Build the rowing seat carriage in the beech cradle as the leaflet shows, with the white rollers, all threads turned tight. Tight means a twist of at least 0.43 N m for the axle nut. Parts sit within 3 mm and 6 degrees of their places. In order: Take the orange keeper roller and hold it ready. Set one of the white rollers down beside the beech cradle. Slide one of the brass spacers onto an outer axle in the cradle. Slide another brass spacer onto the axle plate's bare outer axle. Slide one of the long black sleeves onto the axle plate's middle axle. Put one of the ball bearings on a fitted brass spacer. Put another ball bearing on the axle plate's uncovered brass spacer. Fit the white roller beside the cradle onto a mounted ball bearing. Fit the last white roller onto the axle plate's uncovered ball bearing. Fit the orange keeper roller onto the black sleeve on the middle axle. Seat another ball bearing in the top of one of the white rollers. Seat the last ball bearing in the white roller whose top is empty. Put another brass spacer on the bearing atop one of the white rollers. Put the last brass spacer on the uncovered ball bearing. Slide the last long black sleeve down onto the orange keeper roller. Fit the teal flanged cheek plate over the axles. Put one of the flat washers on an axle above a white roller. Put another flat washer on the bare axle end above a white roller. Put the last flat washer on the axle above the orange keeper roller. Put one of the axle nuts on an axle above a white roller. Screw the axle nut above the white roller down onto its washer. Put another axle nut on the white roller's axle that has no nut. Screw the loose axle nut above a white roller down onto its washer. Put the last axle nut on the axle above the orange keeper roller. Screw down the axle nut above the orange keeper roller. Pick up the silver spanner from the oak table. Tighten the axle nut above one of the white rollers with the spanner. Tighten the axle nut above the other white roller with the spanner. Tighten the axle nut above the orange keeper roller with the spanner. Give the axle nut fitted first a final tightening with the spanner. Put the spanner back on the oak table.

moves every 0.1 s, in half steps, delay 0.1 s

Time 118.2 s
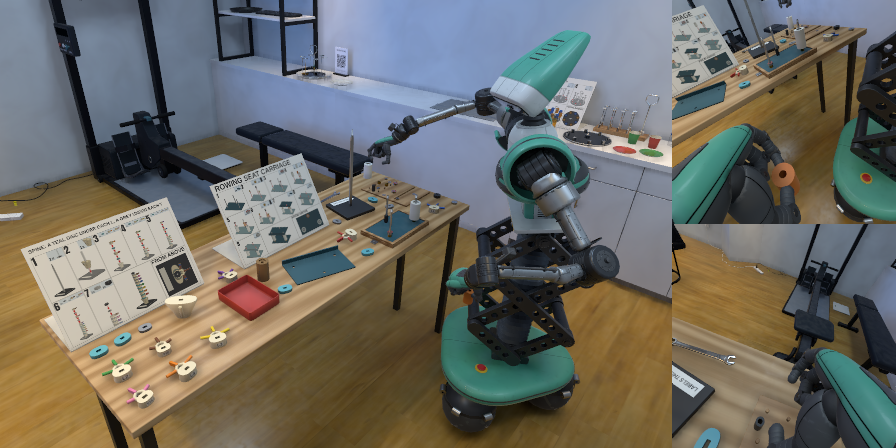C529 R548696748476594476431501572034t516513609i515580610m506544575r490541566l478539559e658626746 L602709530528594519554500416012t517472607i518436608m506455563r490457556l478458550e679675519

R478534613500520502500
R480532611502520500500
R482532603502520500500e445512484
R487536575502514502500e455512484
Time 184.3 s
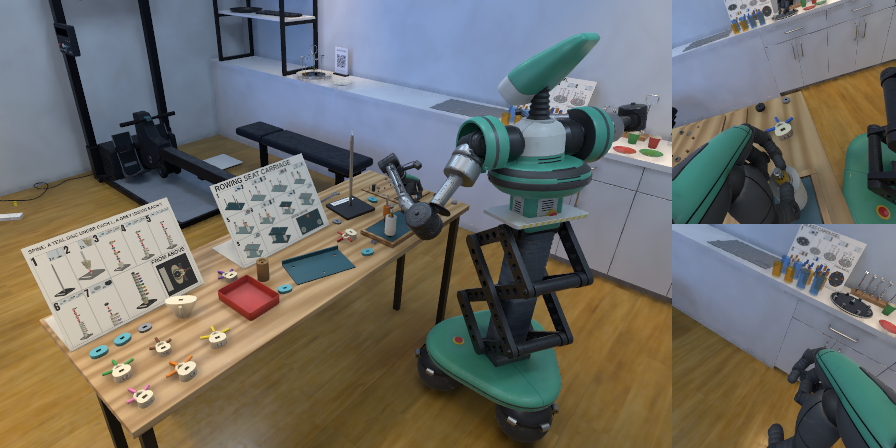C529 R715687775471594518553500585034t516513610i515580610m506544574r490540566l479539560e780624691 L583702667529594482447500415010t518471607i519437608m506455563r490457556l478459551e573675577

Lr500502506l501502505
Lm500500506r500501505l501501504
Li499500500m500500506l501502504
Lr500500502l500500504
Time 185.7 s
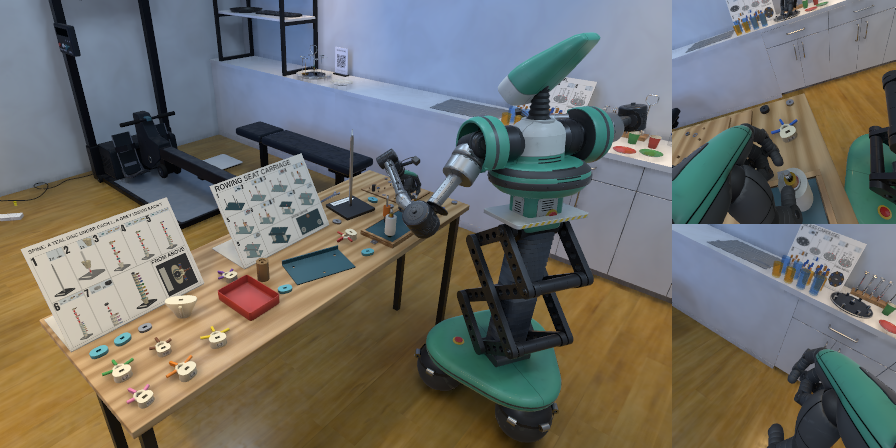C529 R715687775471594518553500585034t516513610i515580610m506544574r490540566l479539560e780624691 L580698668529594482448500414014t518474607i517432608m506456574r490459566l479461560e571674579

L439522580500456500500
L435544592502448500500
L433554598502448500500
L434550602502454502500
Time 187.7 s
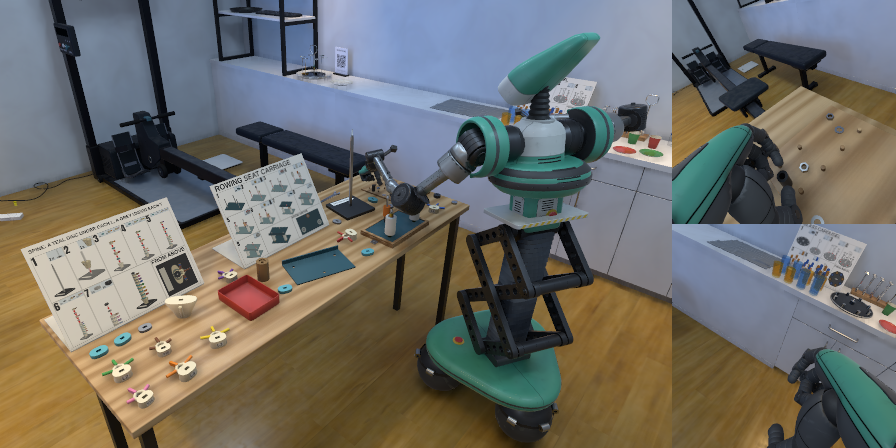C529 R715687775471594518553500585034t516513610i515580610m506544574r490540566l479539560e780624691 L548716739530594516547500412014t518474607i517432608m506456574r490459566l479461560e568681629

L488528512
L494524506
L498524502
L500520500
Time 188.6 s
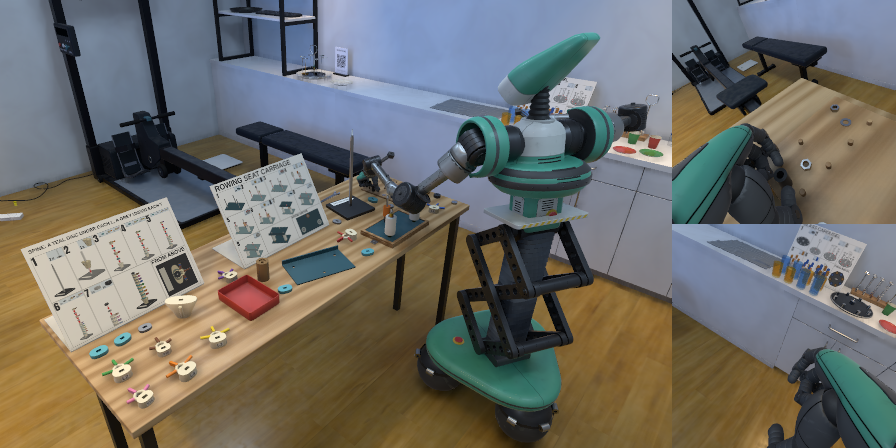C529 R715687776471594518553500585034t516513610i515580610m506544574r490540566l479539560e780624691 L546724741530594516547500412014t518474607i517432608m506456574r490459566l479461560e570681632

Li501505500
Li501506500
Lt500498500i500505500
Li500506500
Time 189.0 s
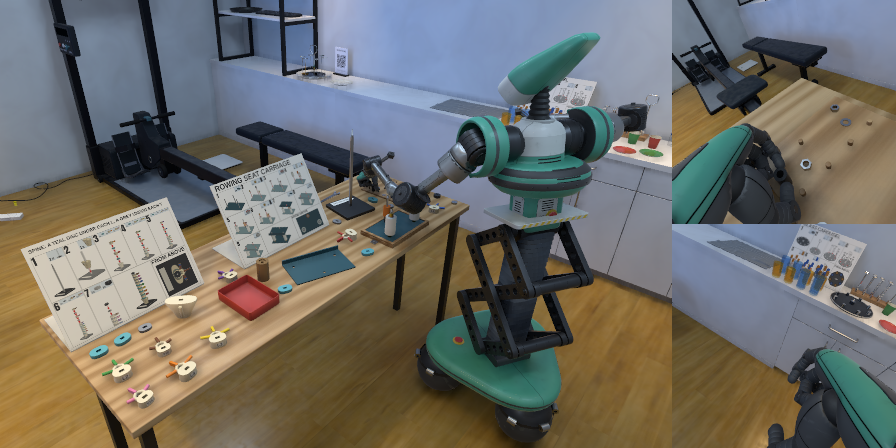C529 R715687776471594518553500585034t516513610i515580610m506544574r490540566l479539560e780624691 L546724741530594516547500412006t518469607i518439608m506456574r490459566l479461560e570681632

Lt500498500i500506500
Lt500501499i500502499
Lt500498498i501503497m500500498r500500499l500500498
Lt500495497i501504496m500500497r500500497l500500497
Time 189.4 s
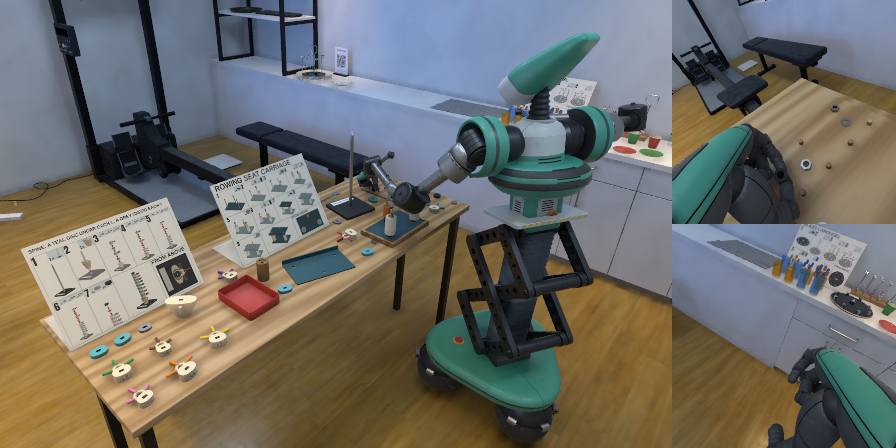C529 R715687775471594518553500585034t516513610i515580610m506544574r490540566l479539560e780624692 L546724741530594516547500412005t517469607i518442609m506456574r490459566l479461560e570681632

Lt501494497m500500497l501500497
Lt500494498i501507497m500500497r500500497l501500497
Lm500500497r500500497
Lm500500497l500500498
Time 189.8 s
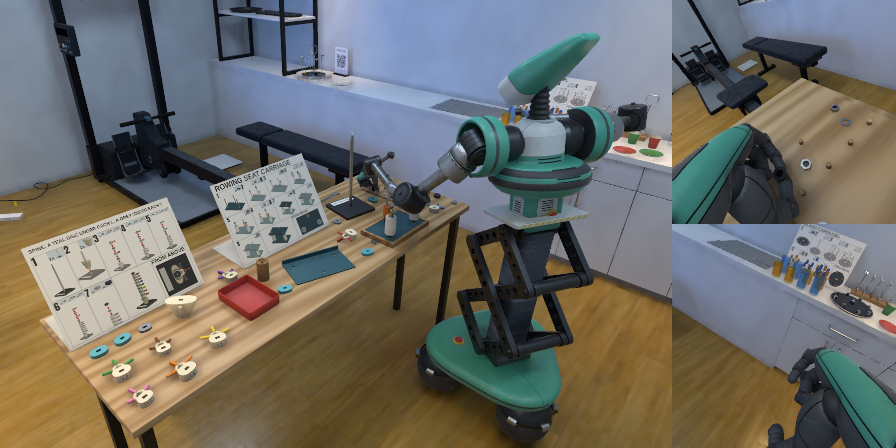C529 R715687776471594518553500585034t516513610i515580610m506544574r490540566l479539560e780624692 L546724741530594516547500412003t518467606i518442608m506456570r490459562l479461556e570681632

Lm500500497r500500497l500500498
hold
Lm500500497r500499497l500499498
hold
Lm500500497l500499498
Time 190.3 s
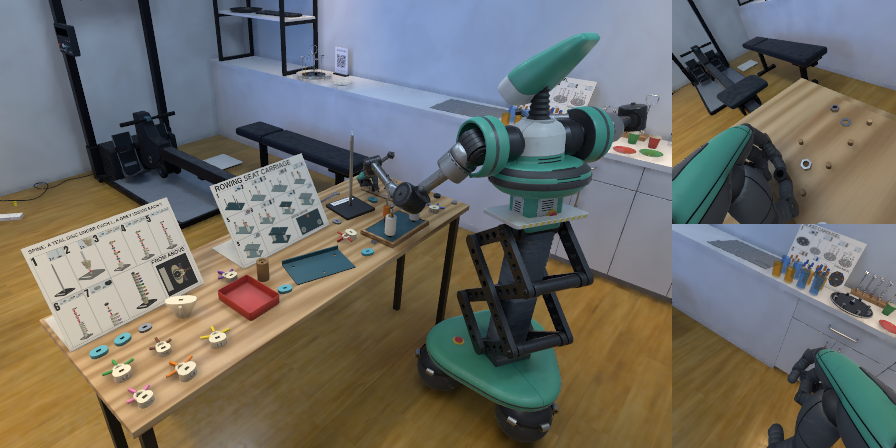C529 R715687776471594518553500585034t516513610i515580610m506544574r490540566l479539560e780624692 L546724741530594516547500412003t518467607i518442608m507456565r490459558l479460553e570681632

Lm500499498r499499498
hold
L500496498m500499499r500499499l500499499
L500480494
L501462484500498500500
L505454460500496500500
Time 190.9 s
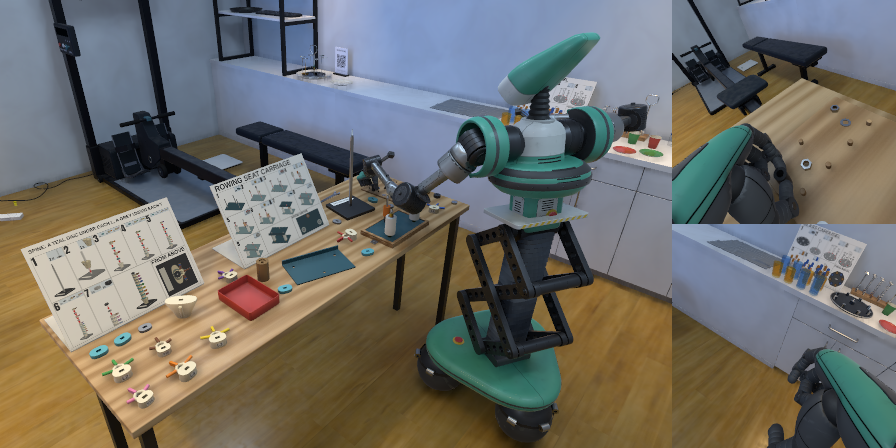C529 R715688776471594518553500585034t516513610i515580610m506544574r490540566l479539560e780624692 L546721740530594516548500412004t518467607i518442608m506455563r490458556l478459551e569681630

L508458432500494500500
L510462402500494498500e492506400
L510458384500496498500e496500384
L506448378500506498500
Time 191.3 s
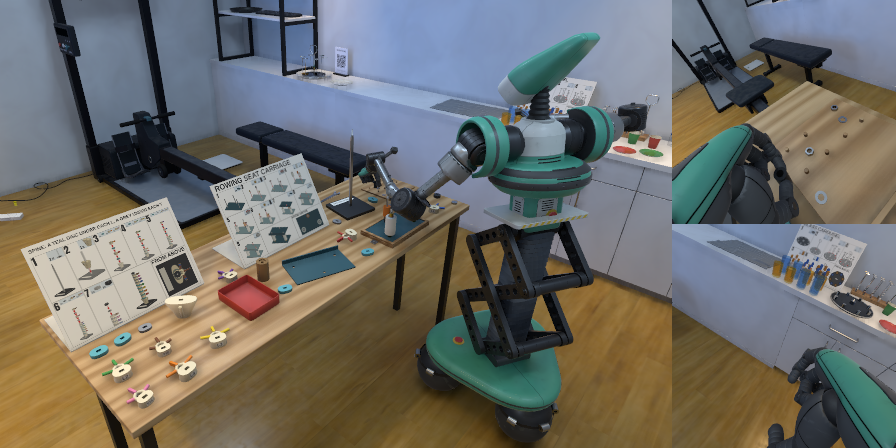C529 R715688776471594518553500585034t516513610i515580610m506544574r490540566l479539560e780625691 L548713725529594518551501414004t518467607i518442609m506455563r490458556l478459551e567682611

L502438382500518500500
L496428390498532500500
L494424394498540498500
L494430390498540498500e506478440
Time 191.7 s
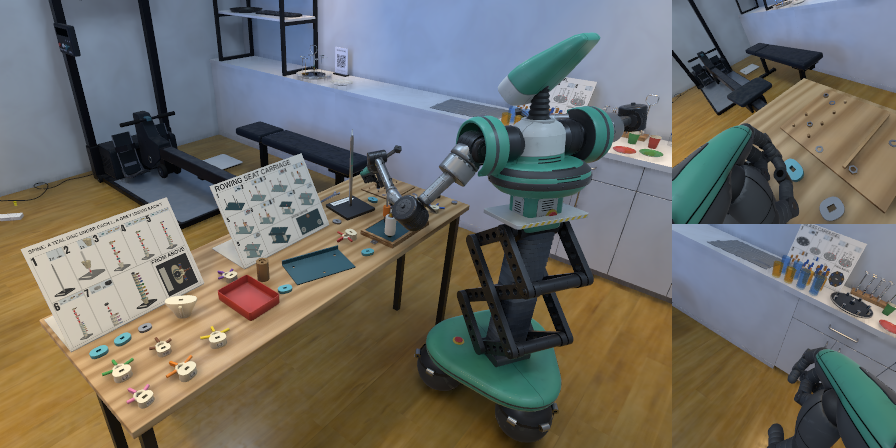C529 R715687775471594518553500585034t516513610i515580610m506544574r490540566l479539560e780625691 L548699701531594514539501408004t518467607i518442609m506455563r490458556l478459551e565675592

L498444382500532498500
L504466378500520498500
L510484380498508498500
L510498400498500498500
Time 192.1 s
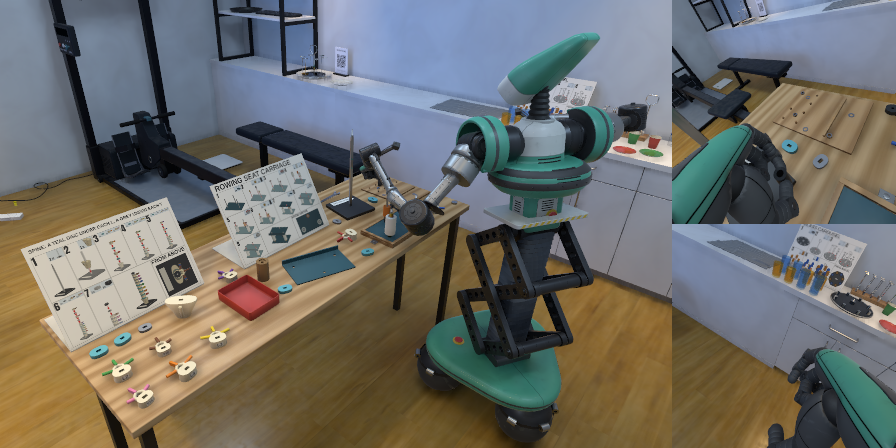C529 R715687776471594518553500585034t516513610i515580610m506544574r490540566l479539560e780624691 L548690677533594509521502402004t518467607i518442608m506455563r490458556l478459551e574676578

L507504426498496498500
L504504458
hold
hold
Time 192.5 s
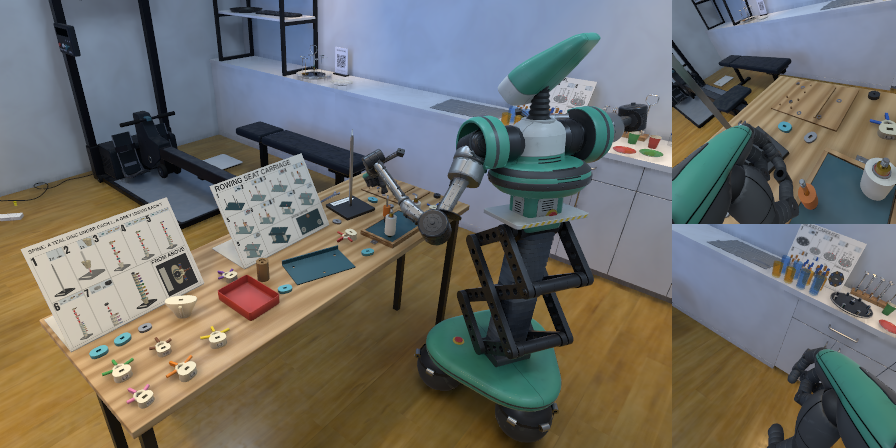C529 R715687775471594518553500585034t516513610i515580610m506544574r490540566l479539560e780624691 L550690664533594509523501403004t518467607i518442609m506455563r490458556l478459551e582678573

hold
L514502505
L526502509
L524508507
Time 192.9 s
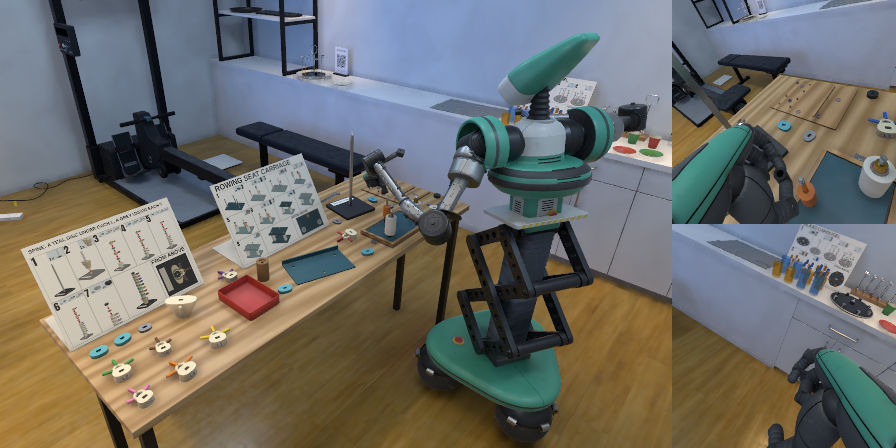C529 R715687775471594518553500585034t516513610i515580610m506544574r490540566l479539560e780624692 L552690665533594508523501403004t518467607i518442609m506455563r490458556l478459551e583678573

L514512503
L506514502
L502512500
L500508500
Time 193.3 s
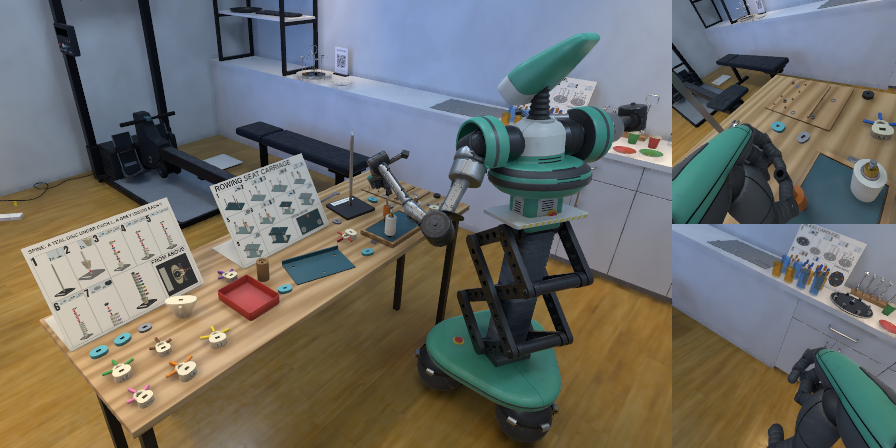C529 R715687775471594518553500585034t516513610i515580610m506544574r490540566l479539560e780624692 L554693666533594508523501403004t518467607i518442609m506455563r490458556l478459551e584678572

hold
hold
hold
L500516500
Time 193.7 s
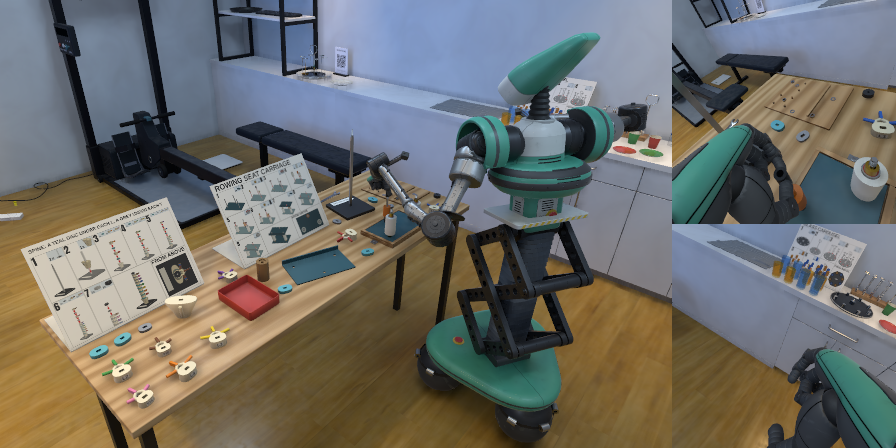C529 R715687775471594518553500585034t516513610i515580610m506544574r490540566l479539560e780624692 L554694666533594508523500403004t518467607i518442609m506455563r490458556l478459551e584679572

L500534500
L500542498
L500538498
L500532500
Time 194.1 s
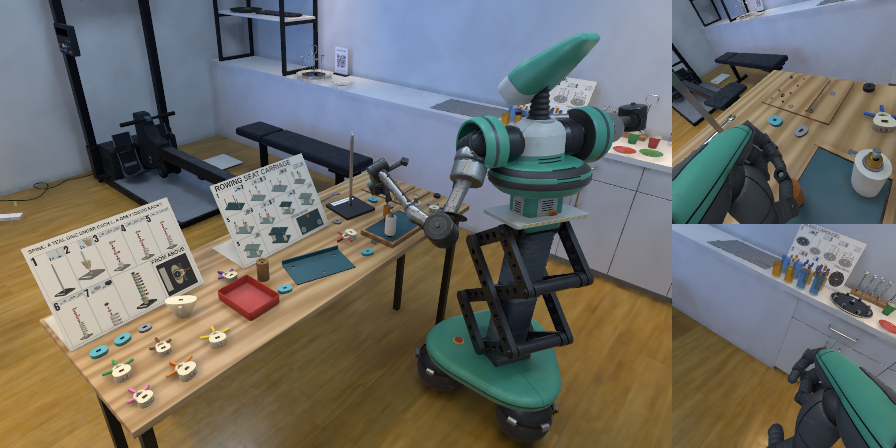C529 R715687775471594518553500585034t516513610i515580610m506544574r490540566l479539560e780624691 L554701666534594508523501403004t518467607i518442609m506455563r490458556l478459551e587680571

L500524500t500496498i501506497
Lt500499499i500502499
L500504500t500501500i500499500
Lt500502500
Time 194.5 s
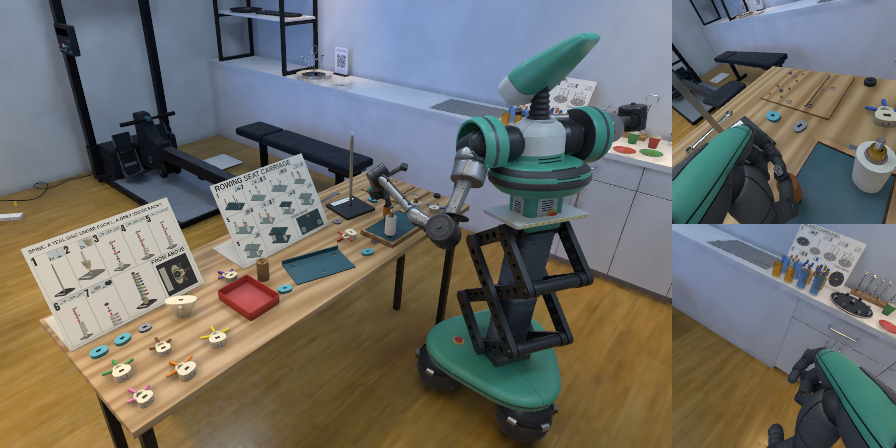C529 R715687775471594518553500585034t516513610i515580610m506544574r490540566l479539560e780624691 L554704666533594509523501403004t518468607i518441609m506455563r490458556l478459551e588680571

Lt500503501i500498500
Lt500503500i500497500
Lt500505500i499493500m500501502r500501501l500501501
Lt500505500i499493499m500501505r500503503l500501504
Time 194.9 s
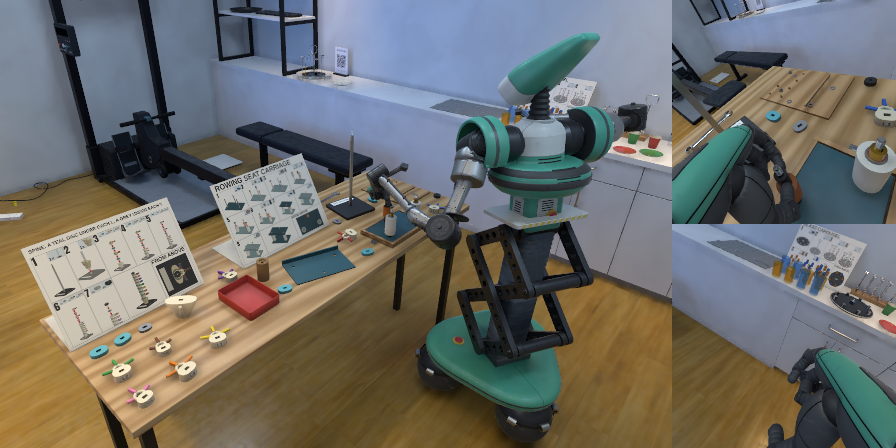C529 R715687775471594518553500585034t516513610i515580610m506544574r490540566l479539560e780624691 L554704666533594508523501403010t518472607i518437609m506455563r490458556l478459551e588680571

Lt499502499m500502507r500502506l500501503
Lm500501507l501501506
Lm500500506l501501504
Lr500500502l501501504
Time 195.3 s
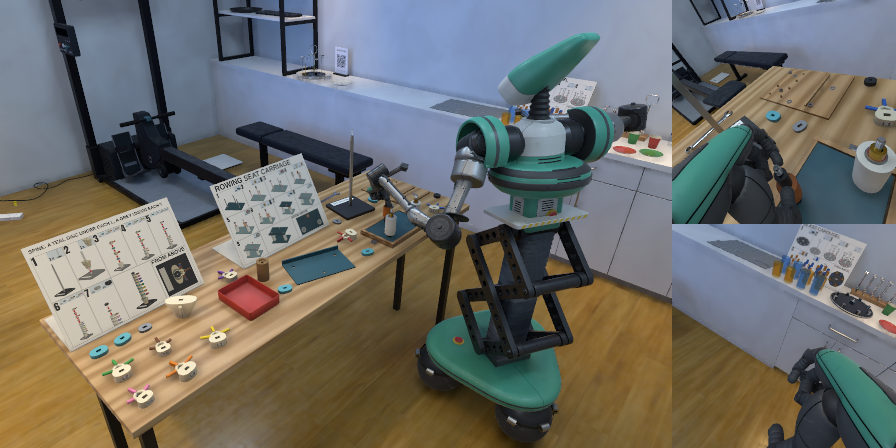C529 R715687775471594518553500585034t516513610i515580610m506544574r490540566l479539560e780624691 L554704666533594508523501403014t517474606i517432608m506457572r490460562l479461557e588680571

Lr500500502l500500502
Lm500500501r500500502
Lr500500502l500500501
Lr500500502
hold
L500496500
L498484500
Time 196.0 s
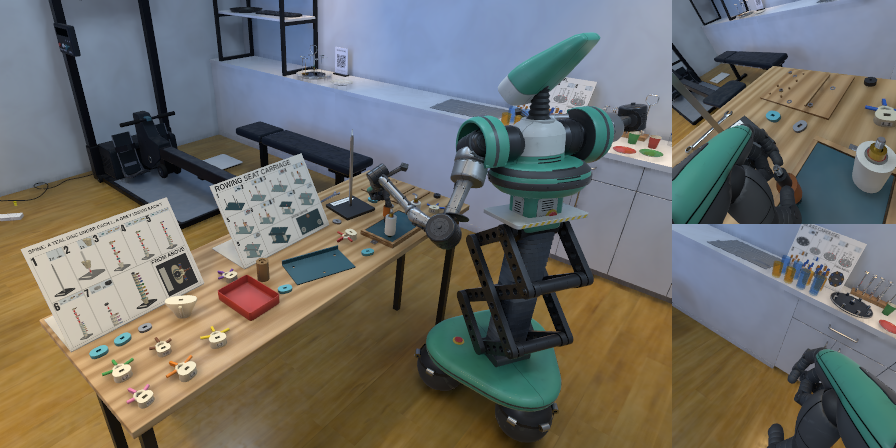C529 R715687775471594518553500585034t516513610i515580610m506544574r490540566l479539560e780624691 L554704666533594508523501403014t517474606i517432608m506457574r490460566l479461560e588680571

L496472500
L488464498
L480460495
L474462495
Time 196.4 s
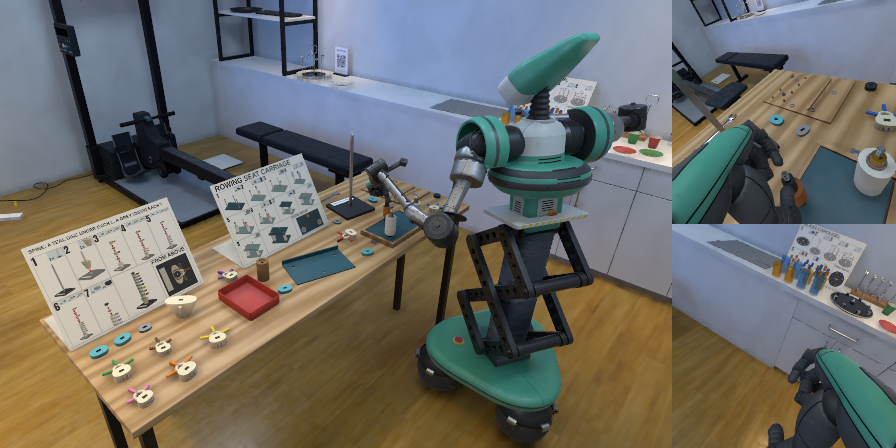C529 R715687775471594518553500585034t516513610i515580610m506544574r490540566l479539560e780624691 L553698666533594508523501403014t517474606i517432608m506457574r490460566l479461560e586679572

L476468495
L486480497
hold
hold
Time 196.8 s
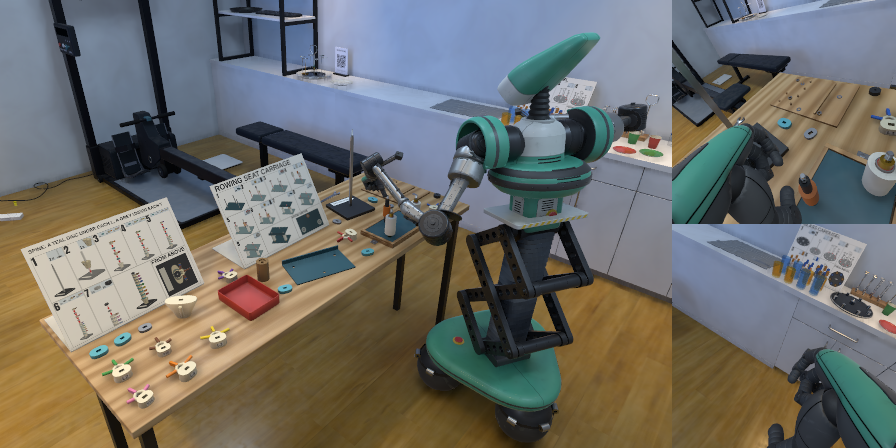C529 R715687775471594518553500585034t516513610i515580610m506544574r490540566l479539560e780624692 L549693665533594508523501403014t517474606i517432608m506457574r490460566l479461560e582678573

L500500500
hold
Lt501502504i499496506m500500505r500500501
Lt501512514i499485515m499497521r499501514l501501504
Lt500526518i500471517m498477542r498489539l501500525
Lt499533513i502468509m498445545r495455553l497477546
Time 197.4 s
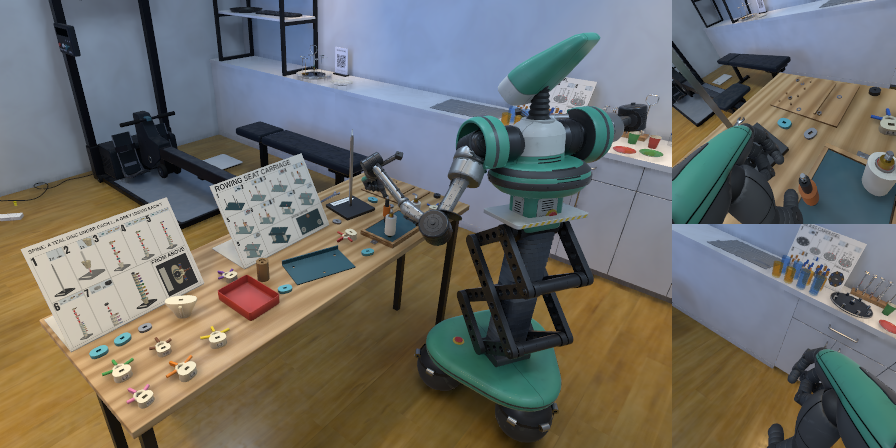C529 R715687775471594518553500585034t516513610i515580610m506544574r490540566l479539560e780624691 L549693665533594508523501403035t518485619i516416623m505453596r490461582l480463567e582678573

Lt500527503i505479501m499447529r498433540l492442540
Lt498514499i505491499m500463509r499449517l492440519
Lt498505499m500482500r501473500l495459498
Li501499500r501491498l500483494
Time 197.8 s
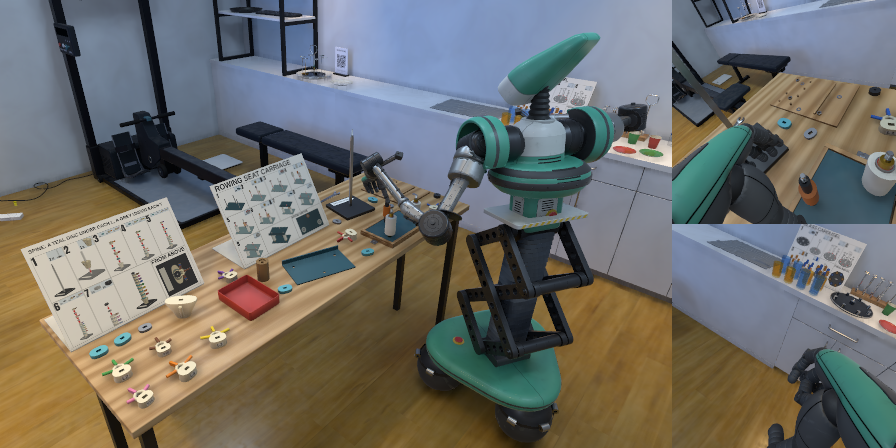C529 R715687775471594518553500585034t516513610i515580610m506544574r490540566l479539560e780624691 L549693665533594508523501403096t516511623i521394624m504399626r487399622l471403606e582678573

Lr500494499l500492496
L496500496t500497501i500503501m500503500r500502500l501501500
L479506483494498502500t500491501i500509501m500510500r500510500l500507503
L459512463490496502500t500486501i500511501m500511500r500512500l500508504
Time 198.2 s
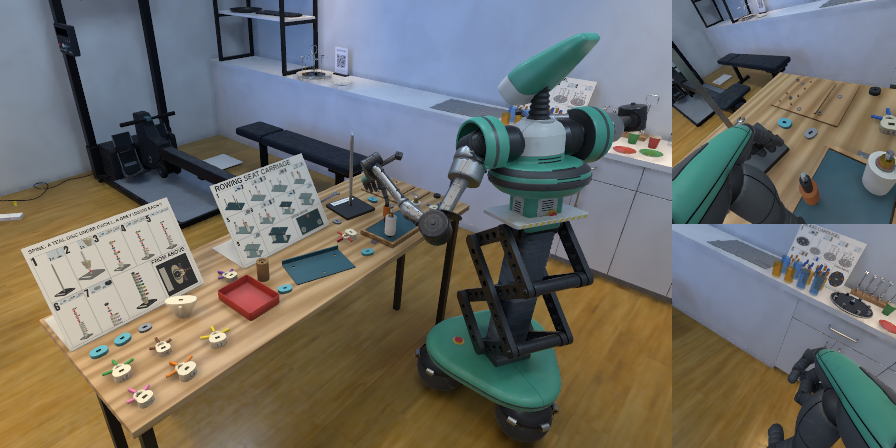C529 R715688776471594518553500585034t516513610i515580610m506544574r490540566l479539560e780624691 L547693663533594507523499403095t515509624i521399626m504398626r488398622l472400605e582677573

L434518442484494505500t500487501i500511500m500511500r500511500
L415522427480494507500t500489500i500510500m500512500r500512500l501506503
L407526419478494507500t500489500i500511500m500512500r500512500l501508503
L405526417478492507500t500489500i500511500m500512500r500512500l501509502
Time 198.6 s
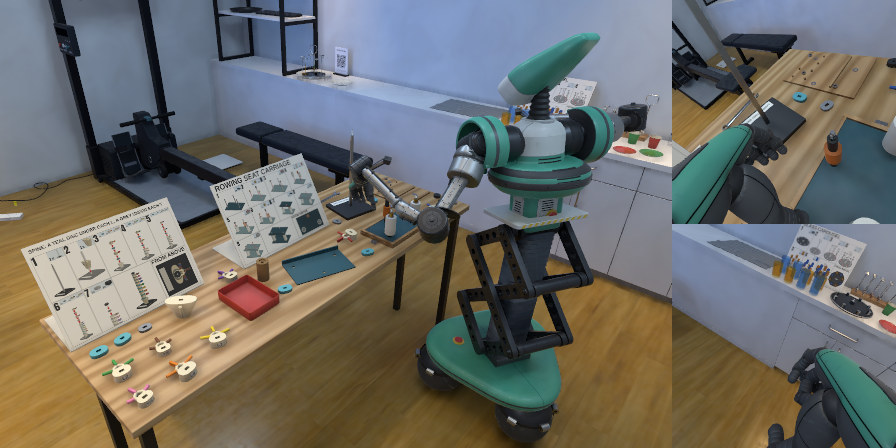C529 R715687775471594518553500585034t516513610i515580610m506544574r490540566l479539560e780624691 L534697651530595498527490404068t515495625i521411626m504411626r488412622l472407608e580675571

L405526415476492507500t500489500i500510500m500512500r500512500l500511501
L403526415476492509500t500491500i500511500m500512500r500512500l500511500
L403528417476492509500t500491500i500512500m500512500r500512500l500510499
L403528417476492509500t500491500i500513500m500513500r500512500l500510500
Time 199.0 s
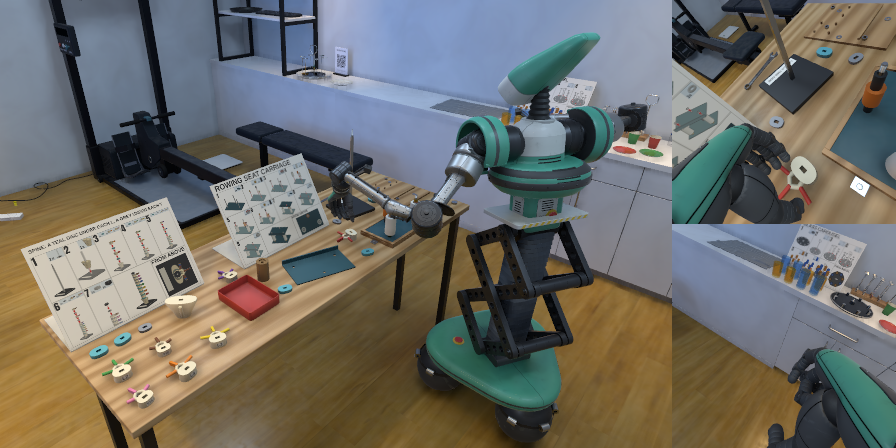C529 R715687775471594518553500585034t516513610i515580610m506544574r490540566l479539560e780624691 L511704632526595483534475409038t515481625i521427626m504428626r488429622l473423609e572668571

L405526417476494509500t500490500i500506500m500506500r500505500l500511500
L405526417476494509500t500491500i500507500m500506500r500505500l500505500
L407528419478494509500t500492498i500506499m500503499l500506500e457458518
L411528425478494509500t500498500i500503500m500502500l500502500
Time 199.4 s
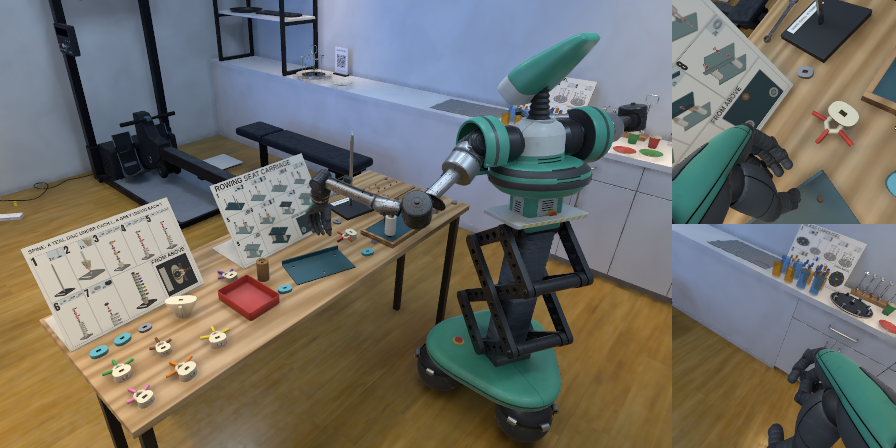C529 R715687775471594518553500585034t516513610i515580610m506544574r490540566l479539560e780624691 L494708616523593471539464415020t515471625i521435626m504436626r488436622l473432609e566662573

L434532444484494507500t500499500i500501500l500503500
L459536465490496506500
L481526485
hold
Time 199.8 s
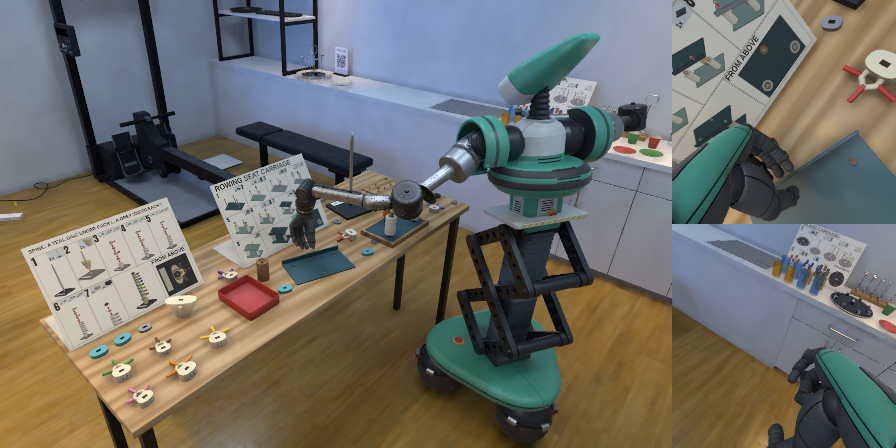C529 R715688775471594518553500585034t516513610i515580610m506544574r490540566l479539560e780624692 L482715605521591463544458421016t515469625i521438626m504437626r488437622l473435609e559656578

L500500500
hold
L500502500
L500514504498500500500
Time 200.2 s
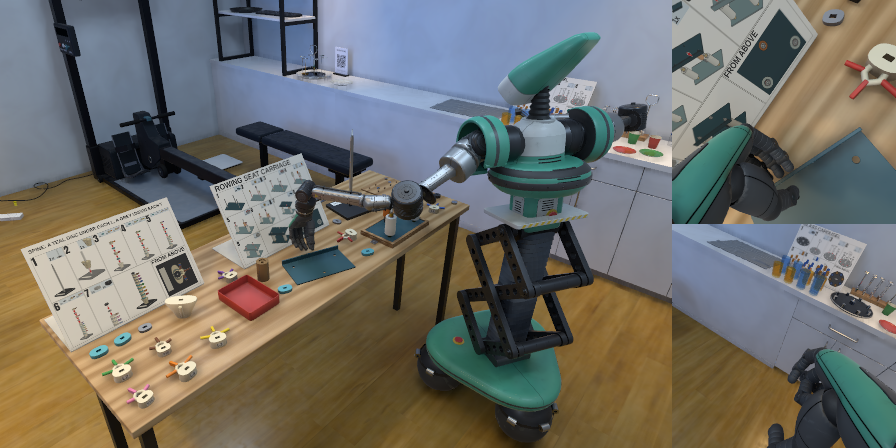C529 R715687775471594518553500585034t516513610i515580610m506544574r490540566l479539560e780624692 L482716605520591463544458421016t515469625i521438626m504437626r488437622l473435609e559657578

L502526508
L502530508
L500526504500502500500
L500524500
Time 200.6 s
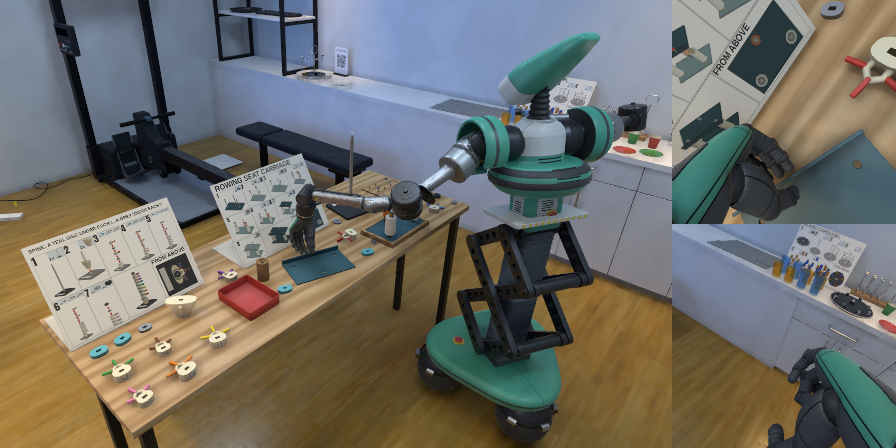C529 R715687776471594518553500585034t516513610i515580610m506544574r490540566l479539560e780624692 L482721607520590462543457421016t515469625i521438626m504437626r488437622l473435609e559658579

L500522500
L500516500
Li500499500
hold
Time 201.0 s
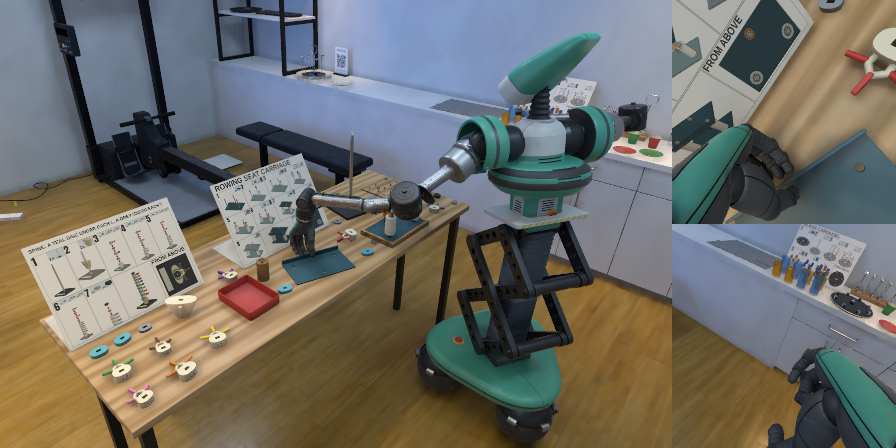C529 R716688776471594518553500585034t516513610i515580610m506544574r490540566l479539560e780624692 L482724607520591462543458420014t515469625i521440625m504439625r488437622l473435609e559659580

Lt500497500i500501500m500502500r500503500l500503500
L502504496t500494500i500503501m500504501r500505500l500505500
Lr500506500l500505500
Lt500494500i500503501m500504501r500506500l500505500
Lt500499500i500505500m500506500r500506500l500505500
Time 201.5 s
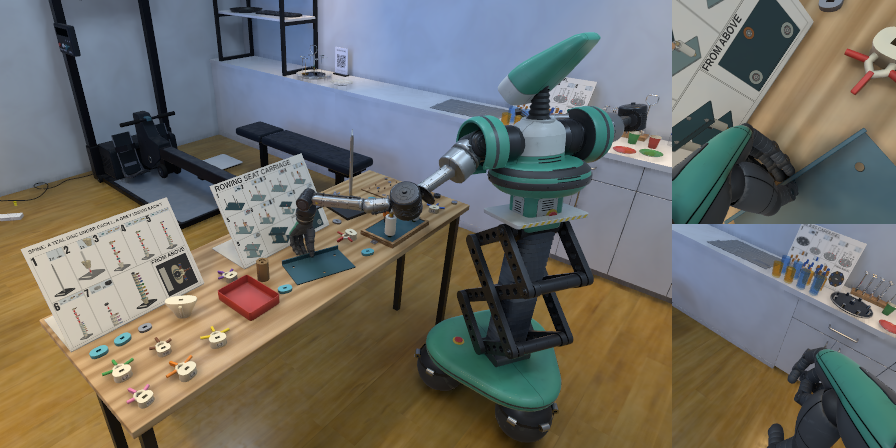C529 R715688775471594518553500585034t516513610i515580610m506544574r490540566l479539560e780624692 L482724607520591462543458420006t515464625i521444626m504443626r488443622l472440609e559659580

Li500500499m500506500r500506500l500505500
Lt501485495i500507497m500504497r500505500l500506500
Lt503471488i499512495m500505496
Lt505461480i499517493m500508495r501506497
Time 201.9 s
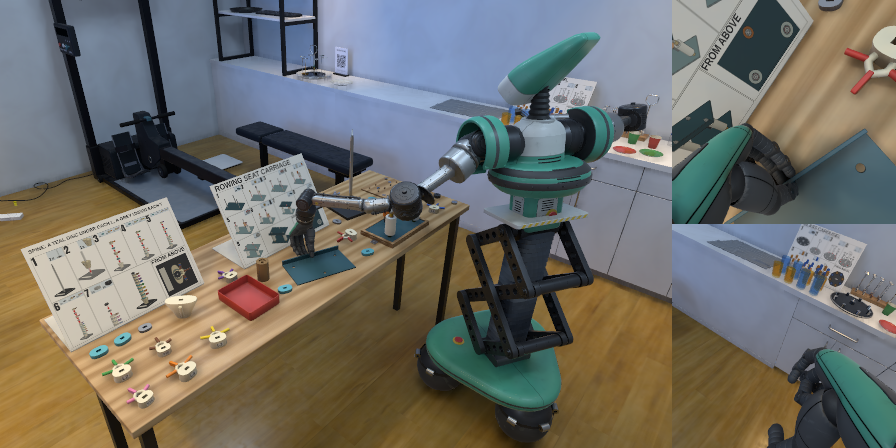C529 R715687776471594518553500585034t516513610i515580610m506544574r490540566l479539560e780624692 L482724607520590462543457420002t515464625i521447625m504446625r487448623l472447609e559659580

Lr501507497
Li497517492m501509495l500501500
hold
hold
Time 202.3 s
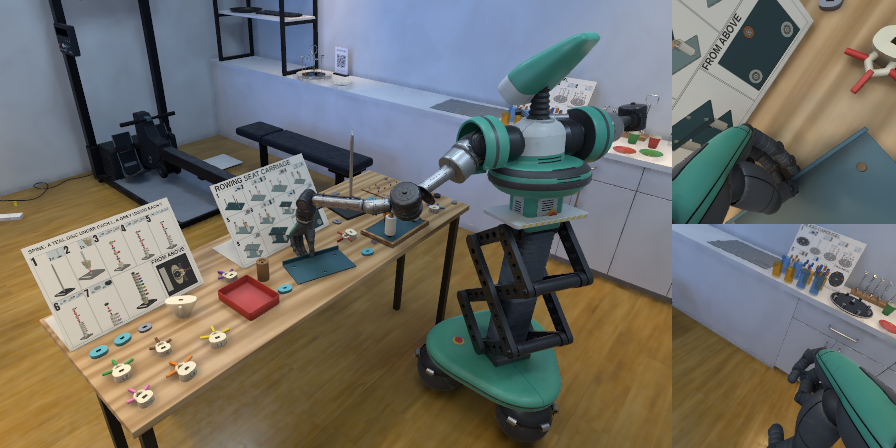C529 R715687775471594518553500585034t516513610i515580610m506544574r490540566l479539560e780624692 L482724607520591463543458420001t517463625i528448625m504447624r487449622l472448609e559659580

L502492500i492516492m500507497r501506497
L502480500
L500460500i494518491
L498446502
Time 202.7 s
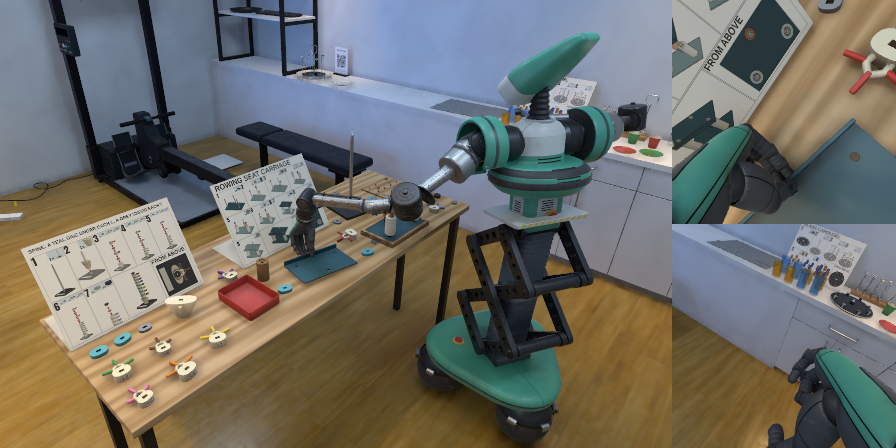C529 R715687775471594518553500585034t516513610i515580610m506544574r490540566l479539560e780624692 L482722606520591463543458420000t516461624i516446625m503447625r488452620l472449609e559659579

L498432502t502466482r500501500
L500430502t499467482i500522489
L500436502
L500446502
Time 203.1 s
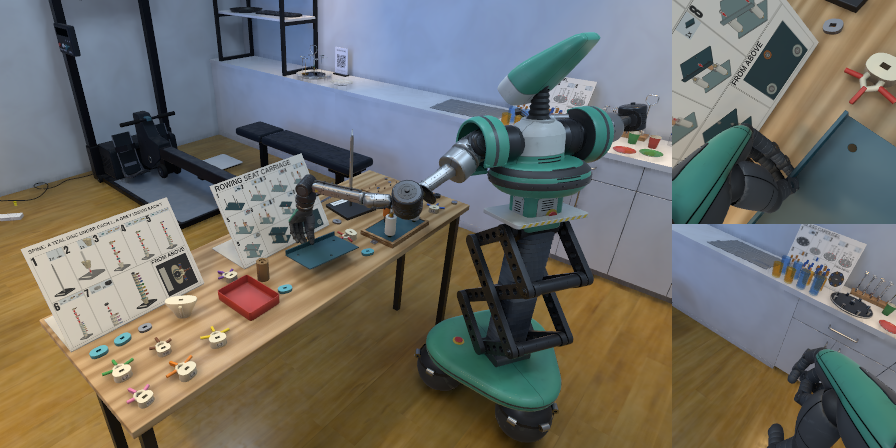C529 R715687775471594518553500585034t516513610i515580610m506544574r490540566l479539560e780624692 L482708607519591463543458420000t519461624i521445625m503448625r488454620l472449609e559655577

L500466502
Lt498467482i499521490r501502499
L500496500
L500496500
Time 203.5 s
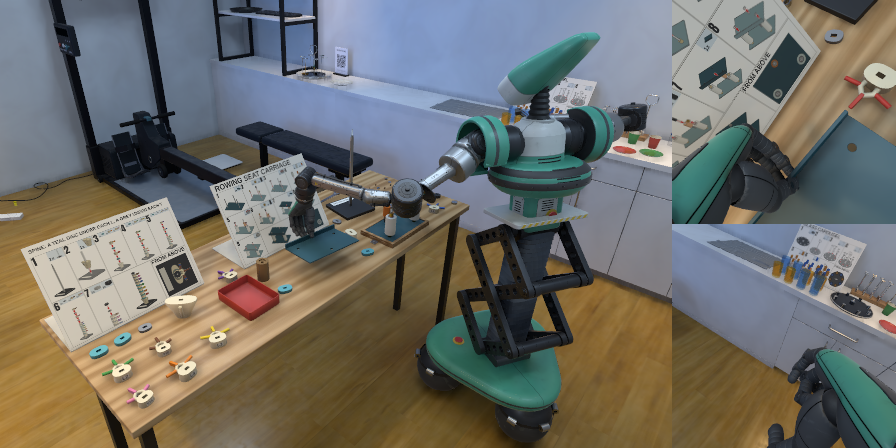C529 R715687775471594518553500585034t516513610i515580610m506544574r490540566l479539560e780624692 L482704607520591463543458420000t518460624i520445625m503448625r488454620l472449609e559654577

hold
Lt497467482r500503499
L502496500
L502496500498500498500
Lt496467482r501501499
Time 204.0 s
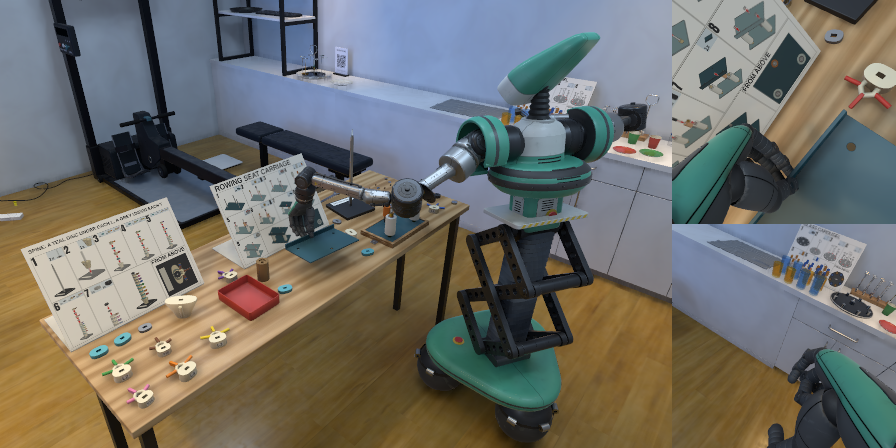C529 R715687775471594518553500585034t516513610i515580610m506544574r490540566l479539560e780624692 L482704607520591463543458420000t518460624i520445625m503448625r488455620l472449609e559654577

hold
hold
Lm501506497r500504498 B500498503
B498492515
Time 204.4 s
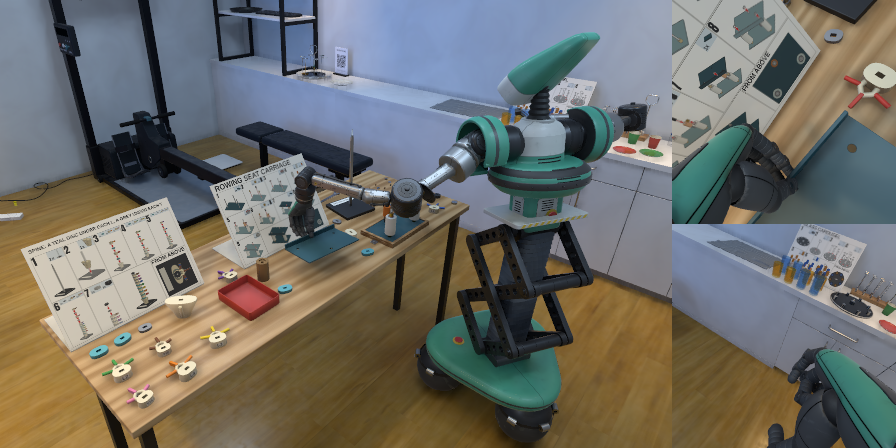C529 R715687776471594518553500585034t516513610i515580610m506544574r490540566l479539560e780624692 L482704606520590462543457421000t517460624i520445625m503448625r488454620l472449609e559654577

Lt496468483 B496484531
B495476547
B494470559
Lt495467482r501502499 B494465569
